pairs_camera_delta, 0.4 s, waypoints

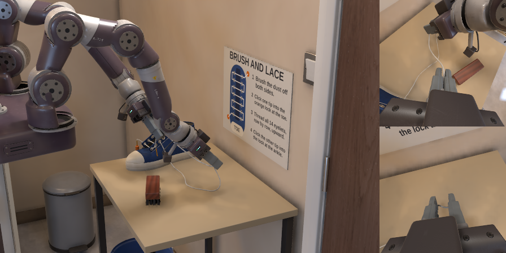R 80 111 1687, 66 58 48, 35 32 -88, 24. L -95 25 1730, 56 81 -17, -63 28 -72, 6. Base. Camera 782, -1 -94 -35

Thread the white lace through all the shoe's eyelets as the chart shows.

R: position x=-29 y=-37 z=-24 rotation rx=-3.1 ry=-2.9 rz=+7.9 | L: position x=-1 y=+0 z=+0 grip=+1 | base forward=+0 left=+0 turn_left=+0.0
